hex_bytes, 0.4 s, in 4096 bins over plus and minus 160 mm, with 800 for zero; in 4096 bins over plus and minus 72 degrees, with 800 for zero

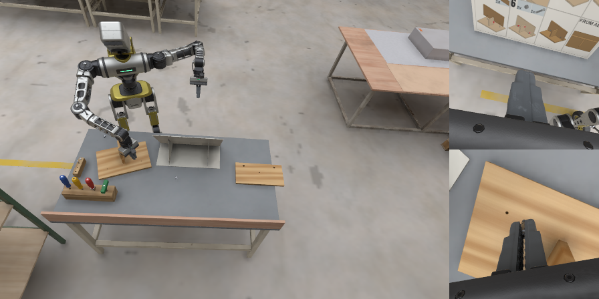R -437 1346 921, 15 99 -3, -57 7 -82, 5. L -64 1128 1281, 2 82 -57, -100 0 -3, 0. Base. Camera 1437, 8 79 60, 100 -10 0

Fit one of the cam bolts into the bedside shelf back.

83869695F7B2735768FFF800800800800800800FFB800800800
